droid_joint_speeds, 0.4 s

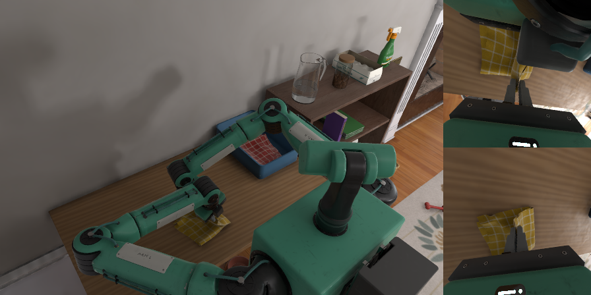R joints 100 0 -116 84 98 -81 -111, 566 36 84, 4 -28 -96, 18 -94 28, 3. L joints 82 32 -94 122 73 -70 102, 458 21 97, 10 -27 -96, 17 -94 29, 8. Torso joints 656. Base. Camera -176 545 1158, 57 -49 -66, -62 -78 4

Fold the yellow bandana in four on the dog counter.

[-0.03, -0.24, -0.11, -0.19, 0.03, -0.08, 0.03, 0.97, -0.15, 0.26, -0.02, 0.10, -0.15, 0.24, -0.13, 0.94, -0.004, 0.000, 0.000, 0.000]
